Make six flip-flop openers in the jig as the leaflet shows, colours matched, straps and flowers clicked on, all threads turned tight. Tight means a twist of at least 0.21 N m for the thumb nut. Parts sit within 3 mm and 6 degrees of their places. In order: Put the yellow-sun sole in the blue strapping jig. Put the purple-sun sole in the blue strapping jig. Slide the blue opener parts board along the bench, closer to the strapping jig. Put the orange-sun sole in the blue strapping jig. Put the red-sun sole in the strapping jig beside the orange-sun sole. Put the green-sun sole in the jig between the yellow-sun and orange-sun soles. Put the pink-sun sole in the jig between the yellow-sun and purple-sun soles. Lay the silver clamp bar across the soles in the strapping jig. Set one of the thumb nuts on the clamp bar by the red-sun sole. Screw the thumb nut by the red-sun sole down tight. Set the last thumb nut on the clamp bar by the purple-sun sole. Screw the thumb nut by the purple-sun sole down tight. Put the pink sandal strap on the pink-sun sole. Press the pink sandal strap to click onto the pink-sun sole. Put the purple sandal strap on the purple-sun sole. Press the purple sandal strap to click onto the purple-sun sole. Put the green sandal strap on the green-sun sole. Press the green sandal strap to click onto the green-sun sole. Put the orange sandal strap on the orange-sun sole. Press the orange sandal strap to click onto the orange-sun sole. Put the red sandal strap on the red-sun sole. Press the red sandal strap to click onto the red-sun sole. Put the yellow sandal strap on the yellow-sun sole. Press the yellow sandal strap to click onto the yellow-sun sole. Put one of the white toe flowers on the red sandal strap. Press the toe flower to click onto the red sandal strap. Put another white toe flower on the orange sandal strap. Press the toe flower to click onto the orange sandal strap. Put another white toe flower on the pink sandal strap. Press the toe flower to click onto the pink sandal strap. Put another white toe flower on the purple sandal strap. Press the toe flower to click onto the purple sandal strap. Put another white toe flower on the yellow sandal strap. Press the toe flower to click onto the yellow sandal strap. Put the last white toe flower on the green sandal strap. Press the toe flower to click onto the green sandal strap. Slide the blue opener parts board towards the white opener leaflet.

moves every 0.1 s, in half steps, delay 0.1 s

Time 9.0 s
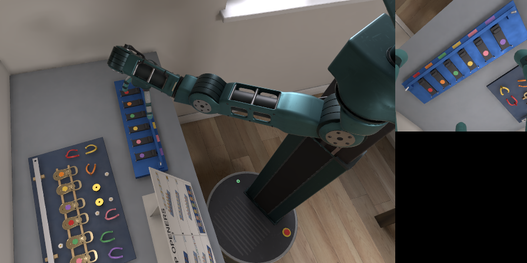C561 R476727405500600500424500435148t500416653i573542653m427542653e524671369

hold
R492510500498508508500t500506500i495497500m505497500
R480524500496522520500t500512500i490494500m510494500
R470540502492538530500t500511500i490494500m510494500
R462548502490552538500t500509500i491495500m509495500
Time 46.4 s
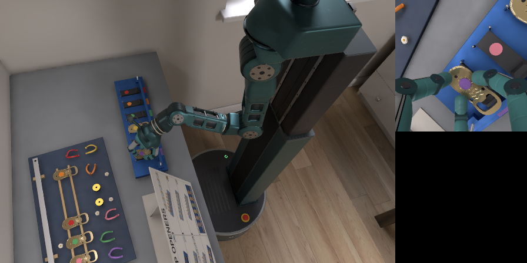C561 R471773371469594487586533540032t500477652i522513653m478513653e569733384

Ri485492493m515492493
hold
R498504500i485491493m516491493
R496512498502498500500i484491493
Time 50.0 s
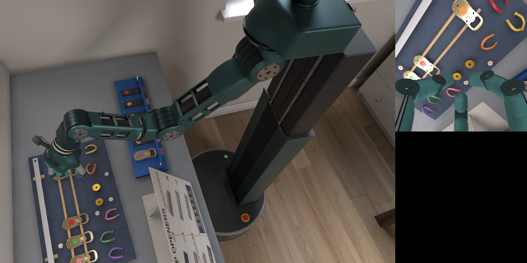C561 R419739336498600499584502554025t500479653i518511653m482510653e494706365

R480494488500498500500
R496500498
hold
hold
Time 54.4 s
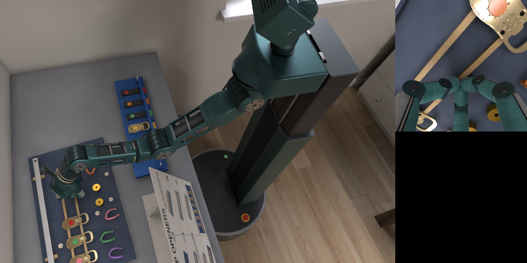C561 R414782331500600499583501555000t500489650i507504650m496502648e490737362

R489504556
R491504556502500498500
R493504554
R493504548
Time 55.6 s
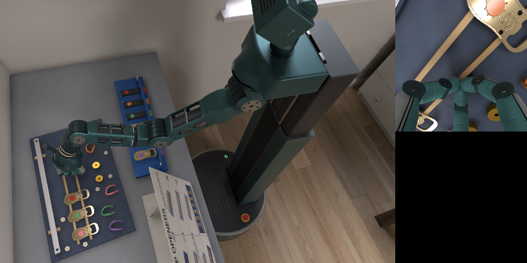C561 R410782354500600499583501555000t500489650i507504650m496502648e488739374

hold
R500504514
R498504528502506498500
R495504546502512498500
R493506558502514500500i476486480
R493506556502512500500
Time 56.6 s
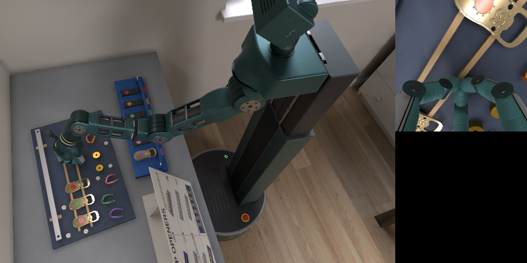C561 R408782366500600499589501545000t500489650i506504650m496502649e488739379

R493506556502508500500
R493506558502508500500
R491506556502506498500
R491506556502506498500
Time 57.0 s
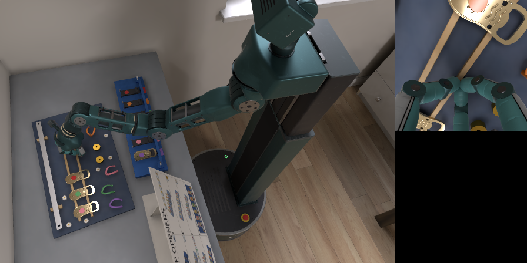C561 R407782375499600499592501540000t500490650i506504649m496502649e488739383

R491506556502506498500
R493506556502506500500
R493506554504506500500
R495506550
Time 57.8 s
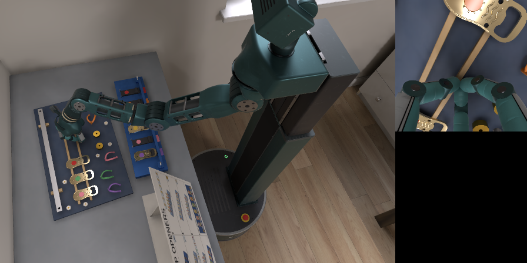C561 R405782389500600499593501536000t500490650i506504650m496502649e486736390

R504506504t500490502i511506502m487507503
Rt500488503i512507503m486508504
Rt500487504
Rt500489504
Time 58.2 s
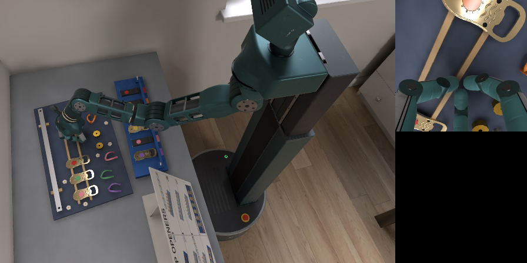C561 R405782389500600500594500535014t500485650i514508651m487507651e486737390

Rt500494502
R500500498t500499500
R500498500t500496500i503502500m497502500
R496482506500500502500t500490499i508504500m492505500
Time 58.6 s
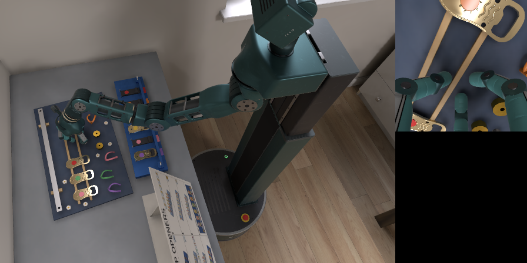C561 R405783389500600500594500535028t500476653i519511652m482510652e487737390

R488462516498500506500i510506500m490506500
R474452534494498518500
R461458554488496530500
R453472565484496540500
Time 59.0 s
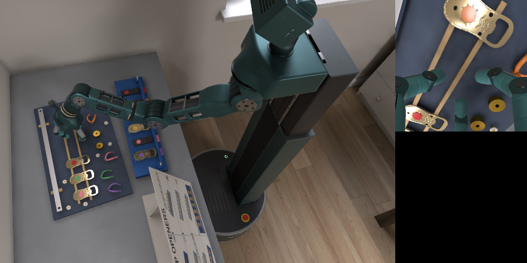C561 R402777392494600498593506535048t500467652i527516652m473516652e486736392

R451484567483496542500
R457494557486498538500t500501500
R467498544490498528500
R482500524494500516500
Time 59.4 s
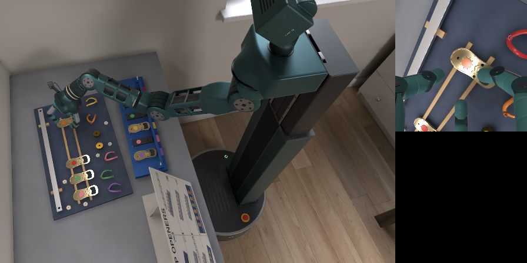C561 R392772405468594486587535536050t500466652i529517652m471517652e489737402

hold
R500500500
hold
R500504500
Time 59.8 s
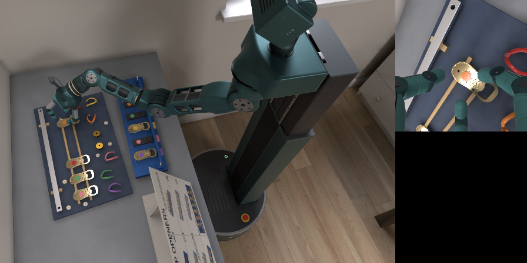C561 R389772408461591484584542534050t500467652i529517652m471517652e489737404

R496518496
R492532494
R490536492
R492532496
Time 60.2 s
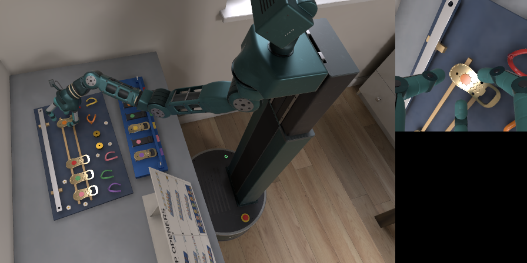C561 R388777407461591484584542534050t500467652i529517652m471517652e489736404

R496520498
hold
hold
Rt500502500i498499500m502499500
Rt500507500i493496500m507496500
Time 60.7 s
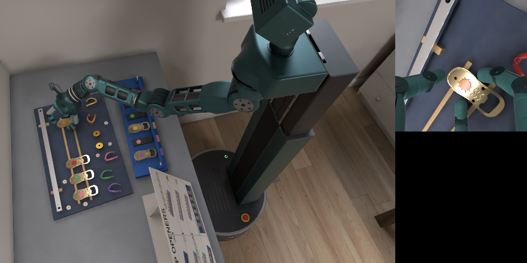C561 R388780407461591484584542534050t500467652i529517652m471517652e488736404

Rt500501500i497498500m502499500
Rt500510497i487492495m513493495
Rt500503500i497498500m502499500
Ri497498501m502499501
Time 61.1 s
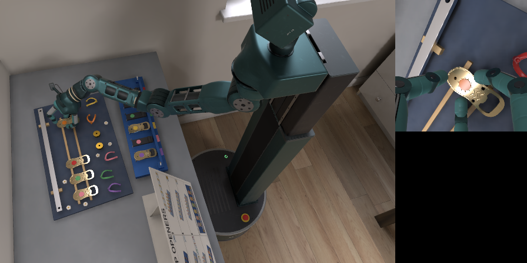C561 R388780407461591484584542534038t500472652i523513652m477513651e488736404

R500500500t500501502i502501501m497502501
Rt500503499i494497498m505497498
Rt500514494i481489490m519489491
Rt500522489i472484483m529483484
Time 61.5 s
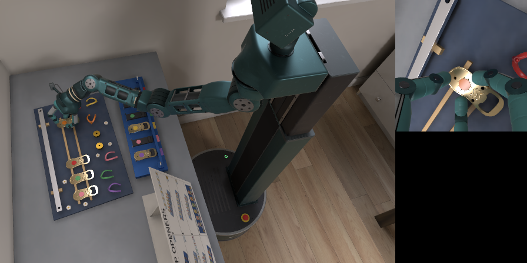C561 R388780407461591484584542534033t500476652i522513652m477513652e488736404

Rt500517492m528484484
Rt500506497i473485485m527485485
Rt500496503i477487488m523487488
R500500500t500481510i498499500m503498500
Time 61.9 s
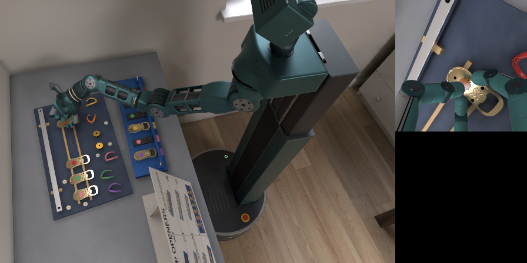C561 R388780407461591484584542534020t500496643i522513652m478513652e488736404

R500496500i497498500
R500494500m504498500
R498494500
Ri496498499m505497499
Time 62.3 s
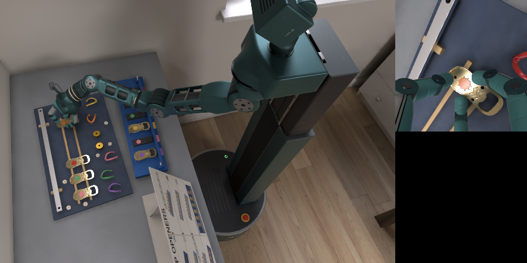C561 R388779407461591484584542535031t500478652i522513653m478513653e488736404

hold
Ri495497498
Rm505497498
R500496500i494497498
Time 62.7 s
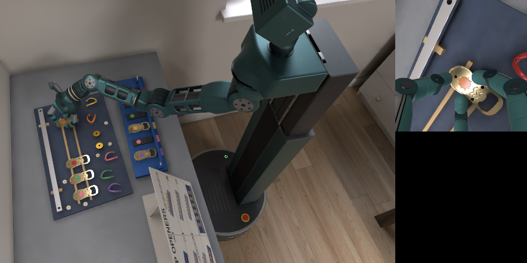C561 R387779407461591484584542534032t500477653i522513654m479512654e488735404

R500484500i494496498
R502474500i493496497m506497497
R502478500
Rm507496497
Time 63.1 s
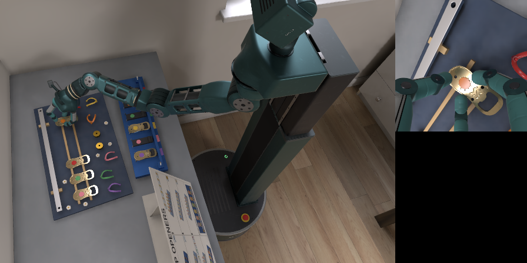C561 R388775407461591484584542534032t500477653i522513654m479512654e488735404

Ri492496497m507496497
hold
Ri492495496m508495496
Ri491495496
Rm509495496
R500500498
Ri490494495m510494495
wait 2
R522484508i489494495m511494495
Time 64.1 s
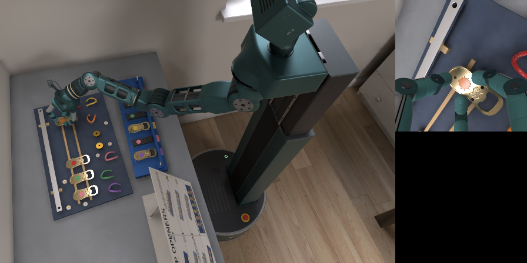C561 R388775407461591484584542534032t500477653i522513653m478513653e488735404

R548470519
R574470531500502502500i488493495m512493495
R592478537500504500500
R602486541498504500500i488493494m512493494
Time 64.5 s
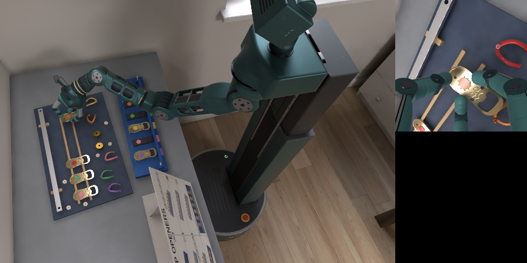C561 R396771410460590484584543534032t500477653i522513653m478513653e494743405

R602490541498504500500i487493494m513493494
R602496541498504498500
R602498541498504498500m513492494
R604500541498504498500i486492493m514492494
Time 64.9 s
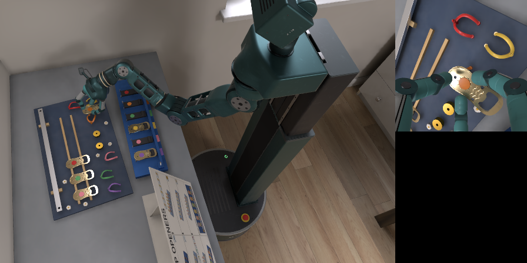C561 R417768419459590485585543531032t500477653i522513653m478513653e508754407

R604504541500504500500
R602508541500504500500m515492493
R598512539498504498500i485492493
R582518533
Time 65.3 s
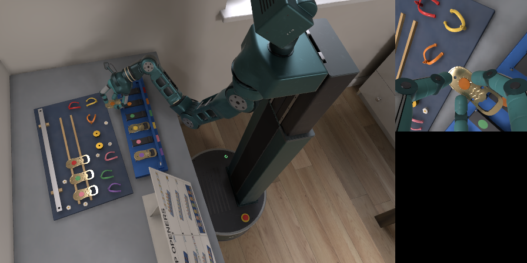C561 R439769427458590486585544528032t500477653i521512653m478513653e522761408

R560522525m516491493
R532516512500500500500i484491492m516491492
Rm517490492
hold
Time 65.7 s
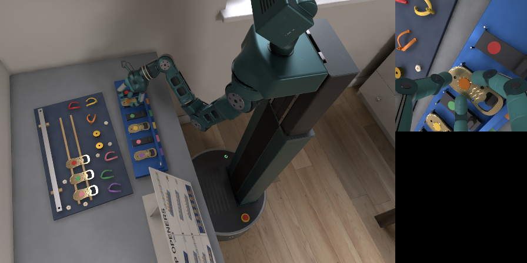C561 R452772432458590486586544526032t500477653i521512653m478513653e531765407

hold
Ri483490492
R500500502i483490491m518490491
R500506502504500500500m519489491
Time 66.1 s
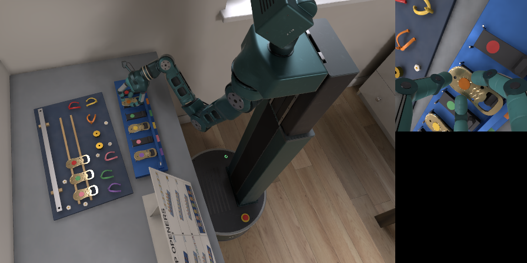C561 R452773433458590486586544526032t500477653i521512653m478513653e531765407

R502514500506500500500i482490491
R502518498m519489490
R500516500t500497500i484491491m517490491
R500510500t500491500i490494492m512493492
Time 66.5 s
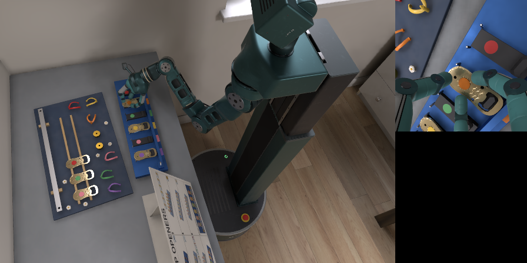C561 R452775433458590488586543528032t500477653i521512653m478513653e532765406

Rt500490500i493496493m509495492
Ri493496494m507496493
Ri494496495m506497494
Ri495497496m504497496
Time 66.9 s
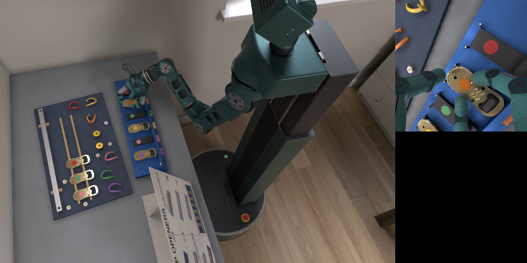C561 R452776433458590488586543528040t500467653i523513650m478513650e532766406

Ri496498497m504498497
Ri497498498m502499499
Ri498499499m501499500
Ri499499500m500500501
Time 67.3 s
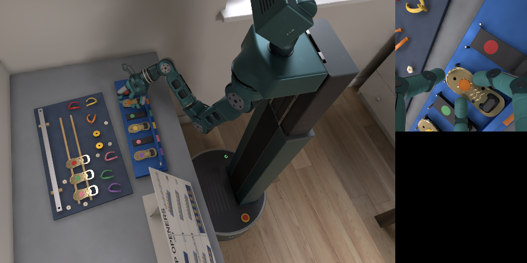C561 R452776433458590488586543528041t500467653i523513649m478513649e532766406

Ri500500501m499501501
Ri501501502m498501502
Ri505503503m495503503
R498496498i505503503
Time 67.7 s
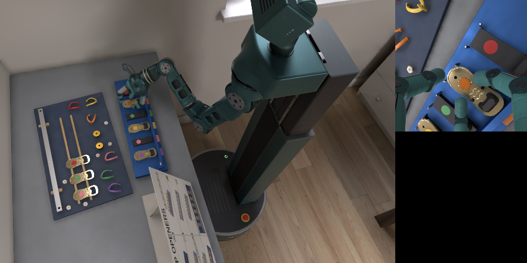C561 R452776433458590488586543528042t500467653i524514650m476514651e532766406

R492480488m496502502
R482464472
R467460448i501501500m499501500
R455464429500498498500
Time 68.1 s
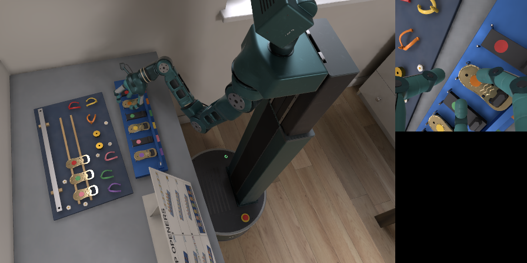C561 R449771429458590488586543527049t500467653i528516653m472516653e530765406

R449472419
R447480415500496500500
R447486413
R445490413500496500500
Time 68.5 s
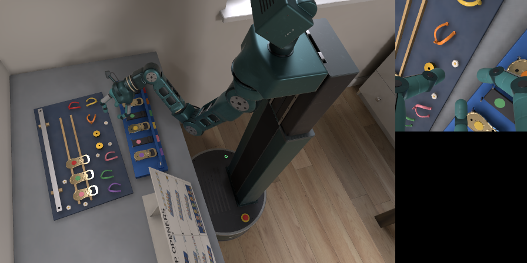C561 R439766412460591487586542529049t500467653i529517653m472516653e523763402

R445494413
R445496415498496500500
R447500415
R447502415
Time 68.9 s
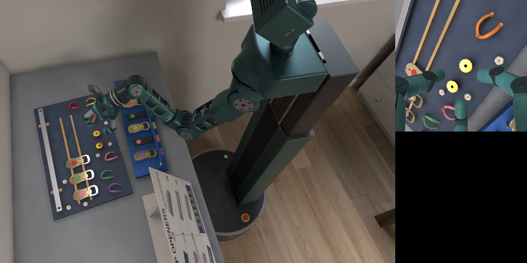C561 R427765394461591486585542531050t500467653i529517653m471516653e516761395

R447506413500496500500
R447508413
R449514415500496502500
R451518421498496502500
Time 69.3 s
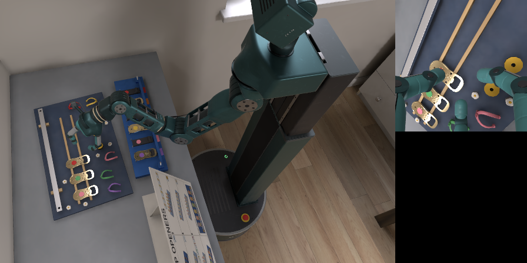C561 R416766376461591485585541533050t500467653i529517653m471516653e509758388

R461526438
R473528458
R488520480
R496506494
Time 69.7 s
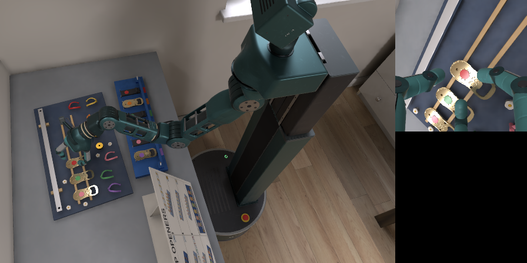C561 R408772364461591484584542534050t500467653i529517653m471516653e505755382

R500500500500500500500
hold
hold
R494518498
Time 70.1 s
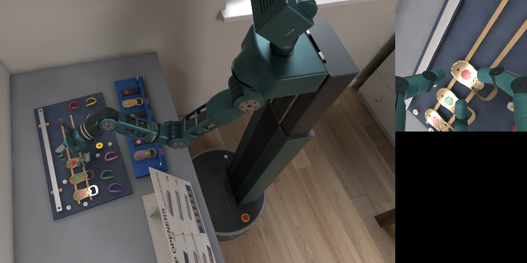C561 R408772363461591484584542534050t500467653i529517653m471516653e505755382

R488536496500500502500
R488540494
R492532496
R496520498
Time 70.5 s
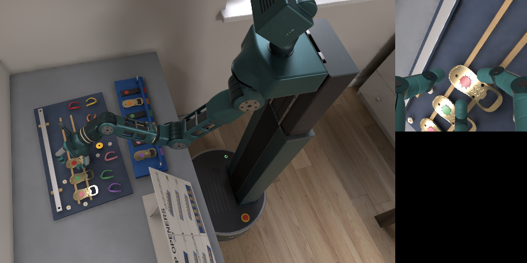C561 R406778363461591484584542534050t500467653i529517653m471516653e506756381

hold
hold
Rt500503500i497498500m502499500
Rt500509500i495497500m507496500
Rt500505500m504497500
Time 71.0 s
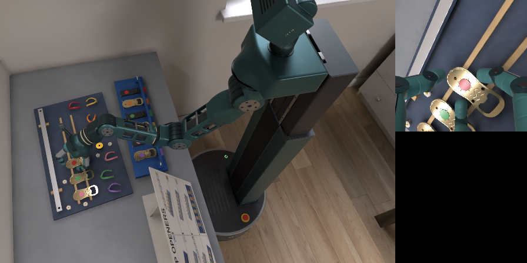C561 R406780362461591484584543534047t500468653i527516653m472516652e506756381

Rt500506500i495497500m505497500
Rt500504500i495497500m505497500
Rt500503499i496498499m504498499
Rt500507497i491495496m509495496
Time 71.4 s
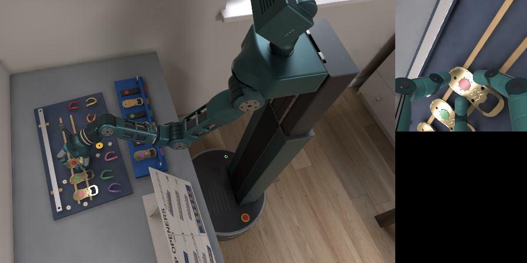C561 R406780362461590484584543534035t500476653i523513653m477513653e506756381

Rt500507498i490494496m510494496
Rt500507498i490494496m510494496
R500500500i488493495m512493495
R500496500t500494502i498499500m502499500
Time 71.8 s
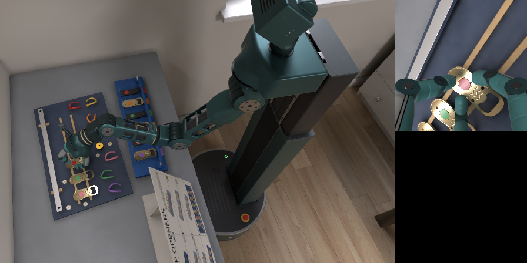C561 R406780362461591484584543534028t500484650i522513652m478512652e506756381

R498494500i497498500
R498492500m503498500
hold
Ri496498499m504498499
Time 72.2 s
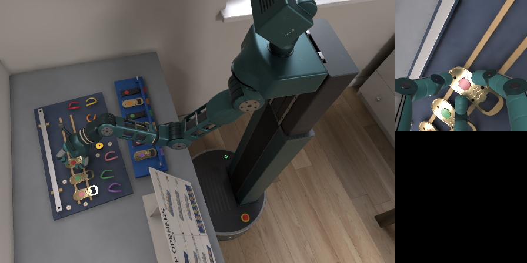C561 R406779362461591484584542534032t500477652i522512653m478513653e506756381

hold
Rm504497498
R502498504i495497498m505497498
R512484522
R523470544
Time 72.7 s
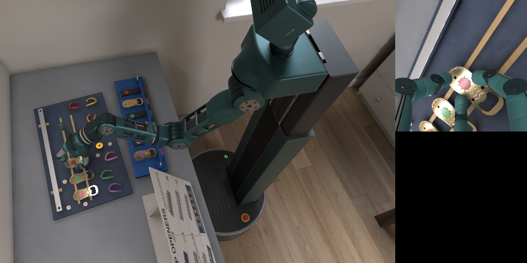C561 R406779363461591484584543534032t500477652i522513654m478512653e506756381

R535468570500502500500i494497497m506497497
R543476591i494496497
R547482599498502498500m507496497
R547488601498504498500i493496497
